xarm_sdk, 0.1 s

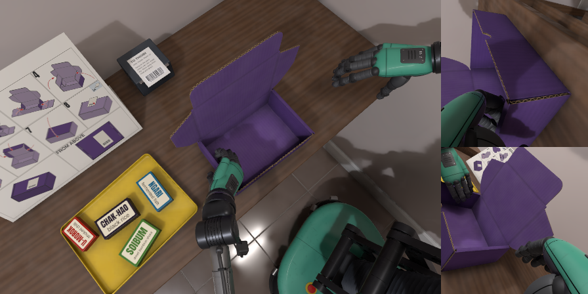R 432 -284 922, 24 11 -97, 87 42 26, 96, tips 15 -13 123, 21 106 124, 4 107 126, -12 107 122, -28 102 104. L 606 55 810, 67 -6 -74, 17 98 8, 31, tips 19 -34 123, 21 -82 125, 4 -77 125, -13 -76 121, -27 -78 109. Base. Camera 492 147 1449, 21 -23 -95, -80 -60 -3
right.set_servo_cartesian([431.7, -283.5, 921.8, 164.8, 0.3, 115.8])
right.set_gripper_position(850)
right.move_thumb(14.9, -12.5, 122.9)
right.move_index(20.8, 106.3, 123.8)
right.move_middle(3.8, 106.8, 125.6)
right.move_ring(-12.2, 107.3, 121.7)
right.move_little(-27.7, 101.5, 103.8)
left.set_servo_cartesian([606.5, 54.8, 809.6, 173.8, 41.6, 165.8])
left.set_gripper_position(274)
left.move_thumb(18.7, -33.6, 123.2)
left.move_index(20.9, -81.7, 124.9)
left.move_middle(4.0, -77.4, 124.9)
left.move_ring(-12.7, -75.6, 121.3)
left.move_little(-27.0, -78.0, 109.5)
base.move(0.0, 0.0, 0.0)

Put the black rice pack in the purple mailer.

right.set_servo_cartesian([431.1, -283.3, 922.1, 164.8, 0.4, 115.8])
right.move_thumb(15.2, -12.1, 123.1)
right.move_index(21.2, 106.8, 123.7)
right.move_middle(4.0, 107.5, 125.4)
right.move_little(-28.3, 103.8, 102.5)
left.set_servo_cartesian([585.9, 64.3, 853.6, 175.2, 39.9, 168.5])
left.set_gripper_position(444)
left.move_thumb(15.7, -18.0, 124.1)
left.move_index(20.8, -85.1, 124.7)
left.move_middle(4.0, -80.3, 125.4)
left.move_ring(-12.6, -79.0, 121.3)
left.move_little(-27.0, -79.1, 109.4)
base.move(0.1, -0.1, 0.0)
